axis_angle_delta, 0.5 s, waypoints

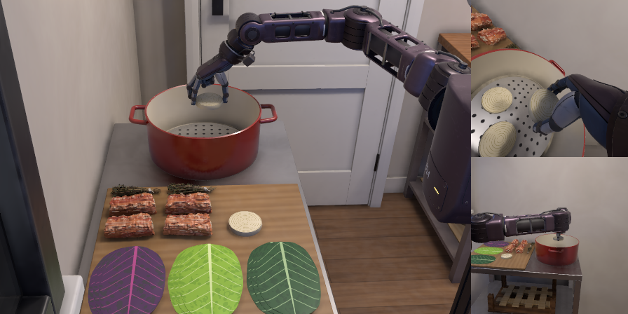R 562 -400 148, -1 1 -100, 99 11 0, 65, tips 12 3 105, 20 81 106, 5 81 105, -9 35 47, -18 35 43. Base. Camera 449 800 763, 3 -84 -55, -100 -5 2

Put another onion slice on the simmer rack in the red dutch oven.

position: 4.4 -6.8 -8.0; rotation: -0.40 -0.19 0.89 1.3; gripper: 5.1; thumb: 0.0 0.8 0.0; index: 0.0 -0.2 0.0; middle: 0.0 -0.6 0.0; ring: 0.1 -0.1 0.1; little: 0.1 -0.1 0.1
base: 0.0 0.0 -0.1
